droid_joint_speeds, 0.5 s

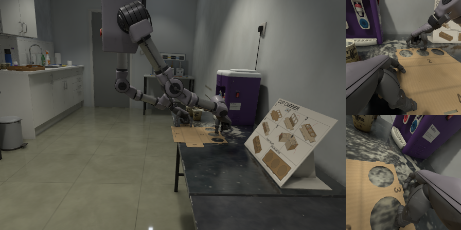R joints 28 -3 45 -159 46 136, 586 -71 754, -5 -4 -100, 83 56 -6, 27, tips 15 19 108, 24 77 110, 5 44 74, -11 40 66, -27 38 59. L joints -7 5 77 -123 45 157, 409 84 762, -10 -60 -79, -99 10 4, 53, tips 17 2 124, 24 -89 126, 5 -44 74, -11 -40 66, -27 -37 59. Torso joints 521. Base. Camera -81 -1243 1192, 29 93 -25, 96 -28 5

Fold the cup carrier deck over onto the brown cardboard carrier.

[-0.01, 0.02, 0.03, 0.07, 0.05, 0.00, 0.75, 0.000, 0.000, 0.000, -0.001, -0.005, -0.001, 0.000, 0.000, 0.000, 0.000, 0.000, 0.000, 0.000, 0.000, 0.000, -0.01, 0.00, 0.00, 0.00, 0.00, 0.00, 0.60, 0.022, 0.002, 0.002, -0.004, 0.036, 0.001, 0.000, 0.000, -0.006, 0.000, 0.000, -0.006, 0.000, 0.000, -0.005, 0.000, 0.000, 0.000, 0.000]
